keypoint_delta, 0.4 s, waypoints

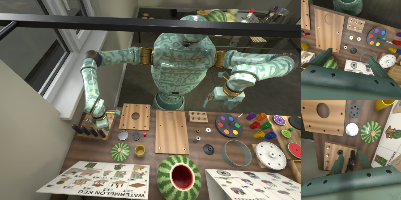R -235 700 306, 0 100 1, 31 1 -95, 44. L 335 550 341, 0 100 0, 100 0 -5, 110. Base. Camera 877, 1 83 56, 100 -1 0

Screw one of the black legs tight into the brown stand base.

R447508495510501501486500495 L500500500 B500500500
